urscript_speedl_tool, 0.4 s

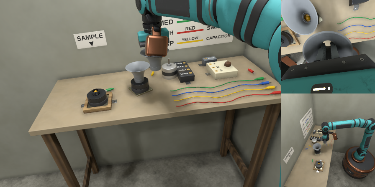R 22 333 737, 1 100 0, 99 -1 11, 16. Camera 514, -6 55 84, 99 11 0

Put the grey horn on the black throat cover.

speedl(in_tool([0.046, -0.285, 0.007, 0.00, 0.00, -0.54]), a=5)
rq_move(206)
